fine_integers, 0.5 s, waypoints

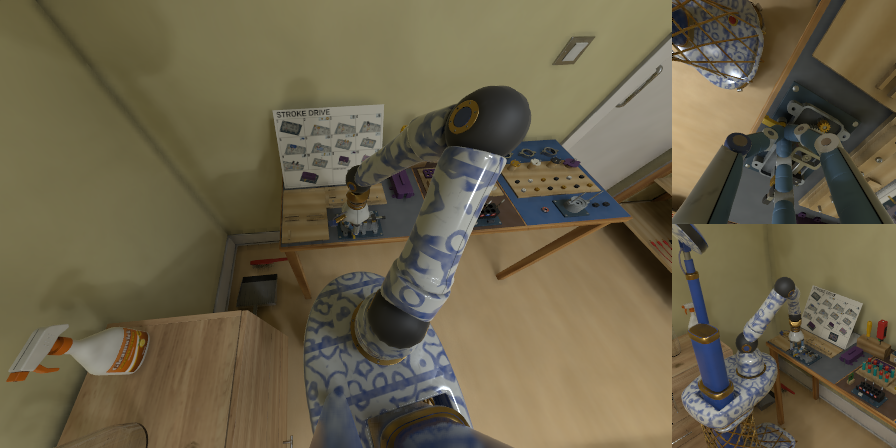R 403 -33 37, 0 0 -100, 99 -15 0, 0, tips 0 -7 147, 7 4 147, -7 4 147. Base. Head -14 57. Camera 8 134 728, 52 -13 -84, -25 -97 0
40333,-3326,3707,23776,20466,-11,0,0,-747,14695,652,399,14726,-686,407,14700,0,0,0,-2513,10009

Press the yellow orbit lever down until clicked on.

40311,-3326,2775,23776,20459,-18,56,0,-382,14548,183,98,14476,-221,157,14461,2,-2,-3,-2534,10001
